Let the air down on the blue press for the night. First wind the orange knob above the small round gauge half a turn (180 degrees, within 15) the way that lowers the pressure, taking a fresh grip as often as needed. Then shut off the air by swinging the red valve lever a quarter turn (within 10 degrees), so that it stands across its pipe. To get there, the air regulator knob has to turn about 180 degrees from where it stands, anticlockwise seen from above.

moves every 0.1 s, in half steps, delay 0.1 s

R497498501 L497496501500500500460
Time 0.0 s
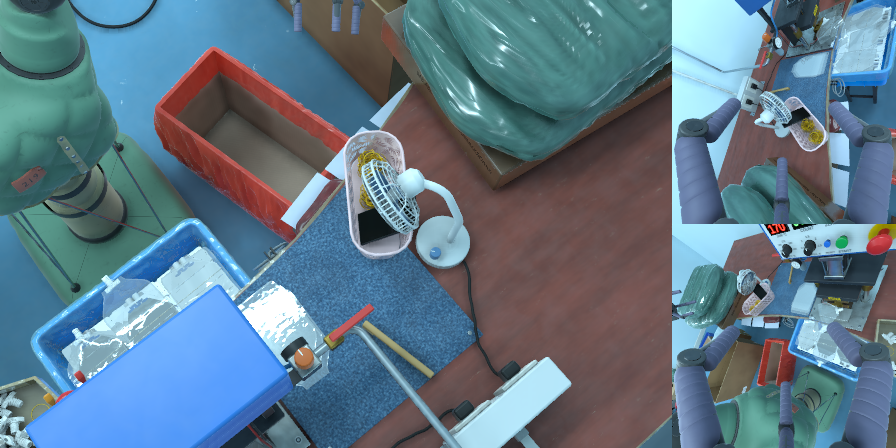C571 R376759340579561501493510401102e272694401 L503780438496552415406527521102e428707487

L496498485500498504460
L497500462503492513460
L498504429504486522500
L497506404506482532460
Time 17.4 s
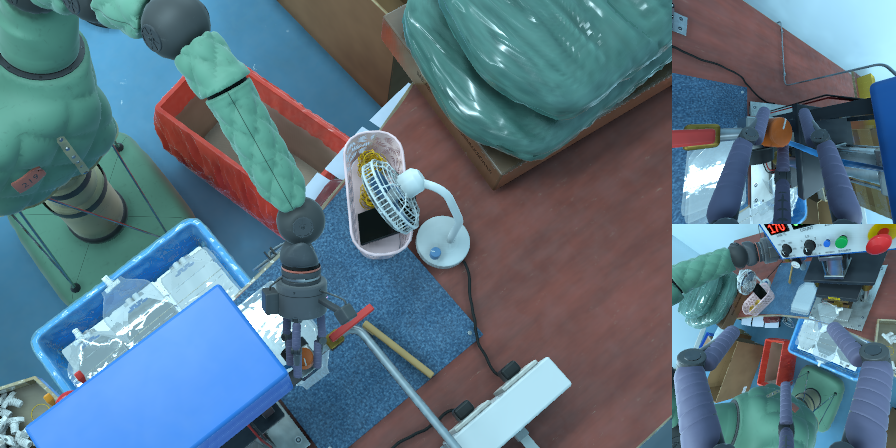C571 R375759340579561501493510401102e271694401 L490818305502557418481420444040e445741418

L504494502499456497500
L502496501501462498500
L501496503501472498500
L499496502501484498518
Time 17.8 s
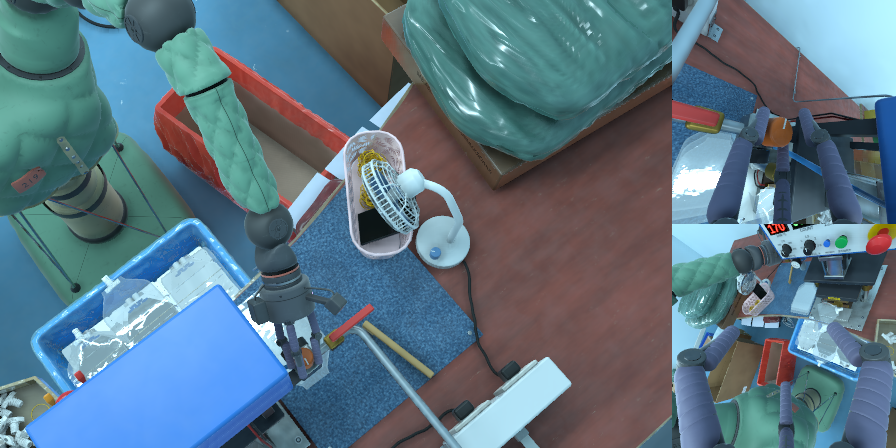C571 R375759339579561501493510401102e271694401 L491818305522557421496420441040e440737417

L499496502501492498500
hold
hold
hold
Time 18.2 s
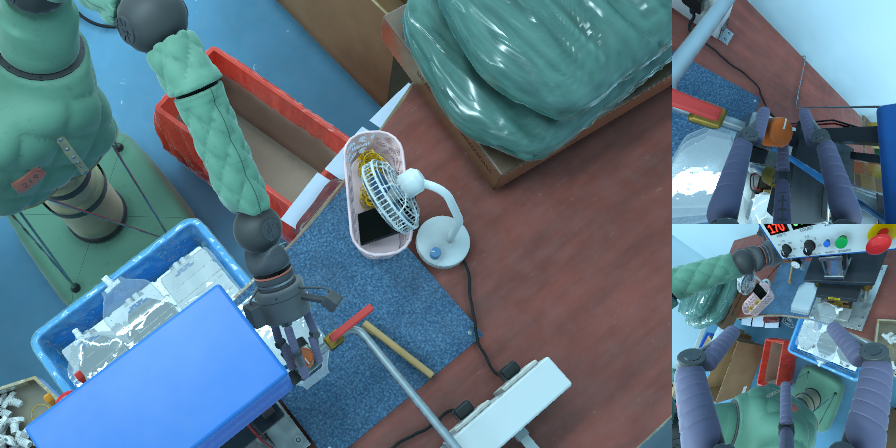C571 R375759339579561501493510401102e271694401 L491818305528558423501420440040e438737417

hold
hold
hold
hold
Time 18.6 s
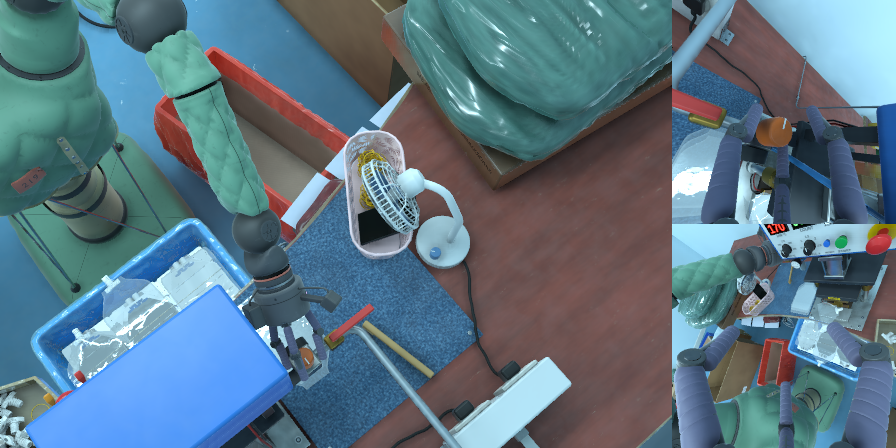C571 R375759339579561501493510401102e271694401 L491818304528558423500420440058e438737417

hold
hold
hold
hold
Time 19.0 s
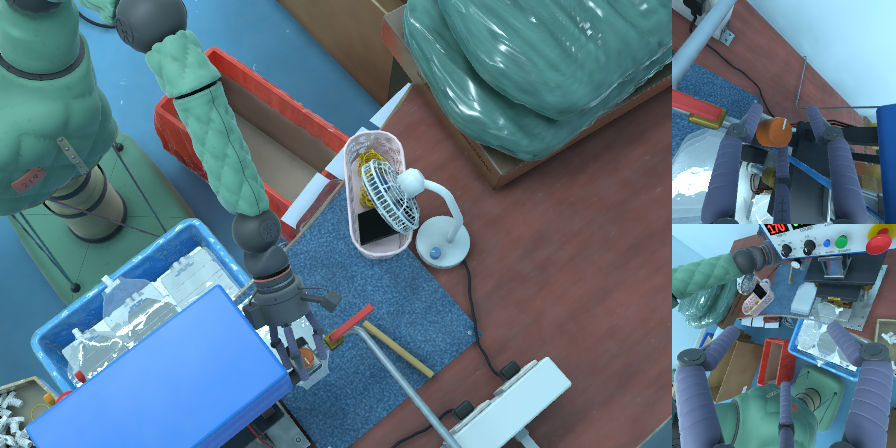C571 R375759339579561501493510401102e271694401 L491818304528558423500420440058e438737417

L488458528504508488500
L483424552507516481500
L493418555506518479500
L507448539505518487500
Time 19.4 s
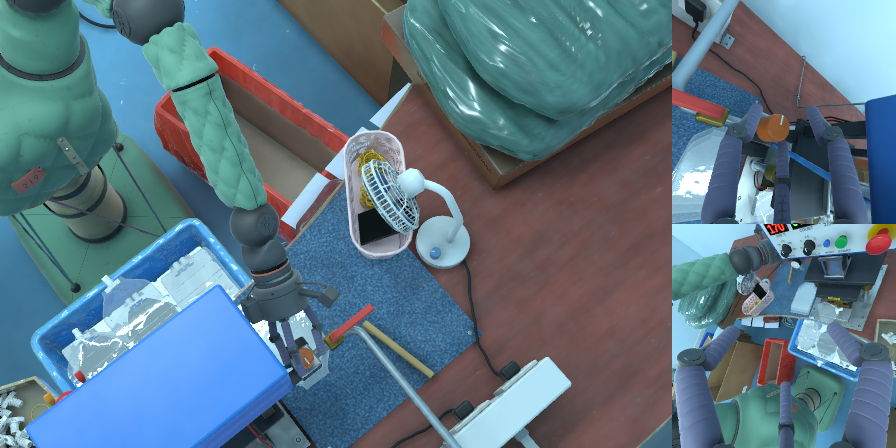C571 R376759339579561501493511401102e271694401 L490813307529557423494421439058e437733421

L522482522506518492500
L529492514504518496500
L530492515504516496460
L545490518505522494460
